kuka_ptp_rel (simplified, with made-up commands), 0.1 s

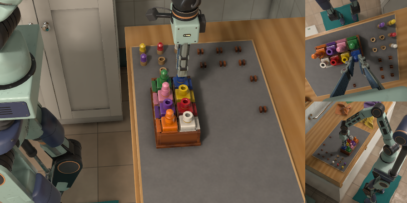R joints 17 30 28 112 -21 43 22, 477 43 134, 0 0 -100, -1 100 0, 17. Torso joints 418. Base. Camera 333 -857 1037, 5 65 -76, 100 -8 0

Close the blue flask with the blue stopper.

PTP_REL {A1 -0.34, A2 0.55, A3 -0.39, A4 0.25, A5 -0.40, A6 -0.77, A7 0.37}
GRIP(10.0)
